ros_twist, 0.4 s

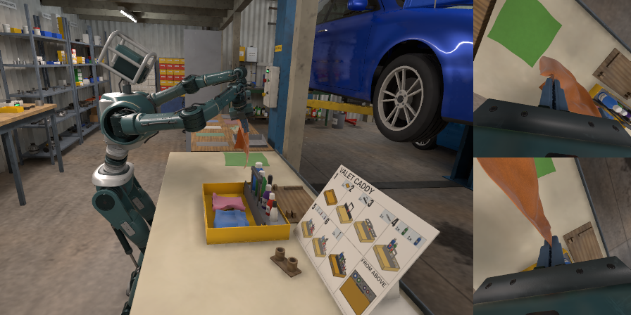R 590 -105 281, 32 19 -93, 93 -23 27, 2. L 607 78 334, 12 4 -99, 34 -94 1, 3. Base. Camera 306 -1448 588, 17 93 -31, 99 -16 4

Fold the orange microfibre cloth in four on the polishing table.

right_twist: {linear: {x: 0.049, y: -0.024, z: 0.036}, angular: {x: -0.32, y: 0.07, z: 0.22}}
right_gripper: {position: 0.000}
left_twist: {linear: {x: 0.024, y: 0.000, z: -0.033}, angular: {x: 0.00, y: -0.02, z: -0.44}}
left_gripper: {position: 0.005}
cmd_vel: {linear: {x: 0.000, y: 0.000}, angular: {z: 0.000}}
